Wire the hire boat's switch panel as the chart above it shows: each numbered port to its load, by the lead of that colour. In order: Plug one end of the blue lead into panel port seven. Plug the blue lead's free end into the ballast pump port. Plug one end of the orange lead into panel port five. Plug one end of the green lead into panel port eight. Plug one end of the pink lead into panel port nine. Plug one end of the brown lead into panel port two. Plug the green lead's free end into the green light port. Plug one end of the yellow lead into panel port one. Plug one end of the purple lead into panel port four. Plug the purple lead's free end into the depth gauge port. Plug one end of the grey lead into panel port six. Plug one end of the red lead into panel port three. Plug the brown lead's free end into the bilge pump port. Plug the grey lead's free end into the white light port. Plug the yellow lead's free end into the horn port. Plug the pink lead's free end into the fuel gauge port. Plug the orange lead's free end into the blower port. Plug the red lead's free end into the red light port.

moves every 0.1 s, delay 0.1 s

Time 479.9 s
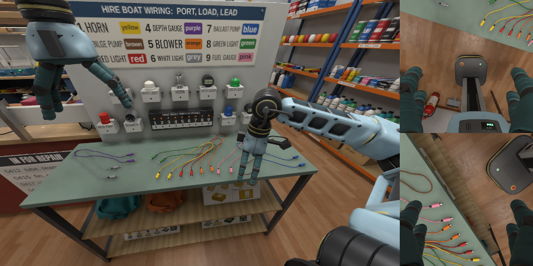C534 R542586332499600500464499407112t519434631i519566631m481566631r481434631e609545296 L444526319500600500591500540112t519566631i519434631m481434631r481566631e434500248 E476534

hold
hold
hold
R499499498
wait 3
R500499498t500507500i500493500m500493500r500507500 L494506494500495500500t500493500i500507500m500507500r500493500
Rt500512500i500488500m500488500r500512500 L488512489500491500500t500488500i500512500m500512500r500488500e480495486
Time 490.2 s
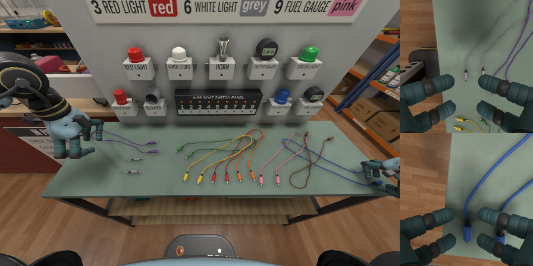C548 R660621300500600500481500598025t519480609i519520609m481520609r481479609e628561231 L419582311500600500499500600025t519520609i519479609m481479609r481521609e375541250 E500548

R501515500
R500514500500500499500e501493503
R500511499
hold
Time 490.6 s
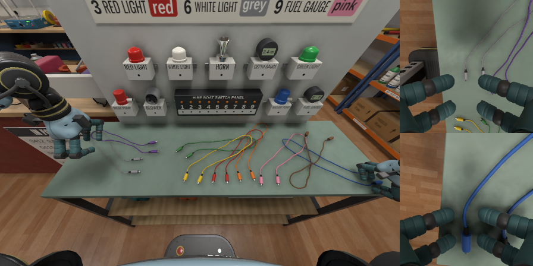C548 R661626300500600500481500598025t519480609i519520609m481520609r481479609e628560232 L419582311500600500499500600025t519520609i519479609m481479609r481521609e375541250 E500548

hold
R500505499t500499501i500501501m500501501
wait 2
R500504499t500504501i500496501m500496501r500504501
R500503499
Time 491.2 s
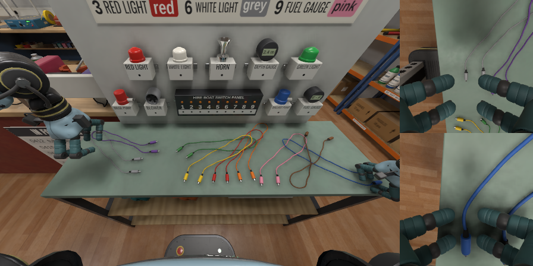C548 R661627301501600500481500598023t519480608i519520608m481520608r481480608e629559233 L419582312501600500499500600025t519520609i519479609m481479609r481521609e376541250 E500548

Rt500504501m500496501r500504501
Rt500504501i500496501m500496501r500504501
Rt500504501i500496501m500496501r500504501
Rt500504501i500496501m500496501r500504501
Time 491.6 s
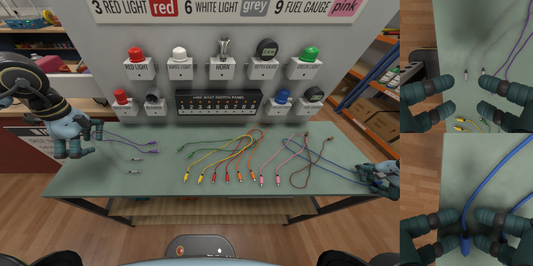C548 R661627301501600500481500598014t519485608i519516608m481515608r481484609e629559233 L419582312501600500499500600025t519520609i519479609m481479609r481521609e376541250 E500548

Rt500504501i500496501m500496501r500504501
Rt500504500i500496500m500501500r500499500
Rt500505500i500495500m500501500
Rt500505500i500495500
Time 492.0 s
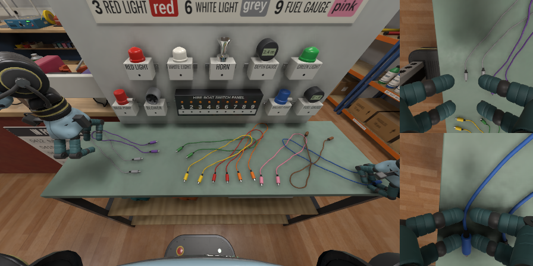C548 R661627301501600500481500598004t519490609i519511609m481512609r481487609e629559233 L419582312501600500499500600025t519520609i519479609m481479609r481521609e376541250 E500548

Rt500504501i500496501
Ri500496501
Rt500501499i500497499m500497499r500503499
Rt500504496i500493494m500492495r500508495
